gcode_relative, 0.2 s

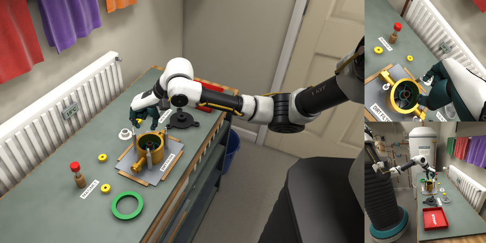R 483 -395 154, 1 -1 -100, 99 -11 1, 19, tips 14 23 124, 15 71 125, 7 44 73, -10 39 65, -22 40 59. Base. Camera 336 233 756, 3 -74 -67, -100 -6 2

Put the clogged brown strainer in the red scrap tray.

G91 G1 X-8.1 Y6.8 Z-15.0 A0.0 B0.0 C0.5 S19.9
M100 (little) 0.9 -0.3 1.1
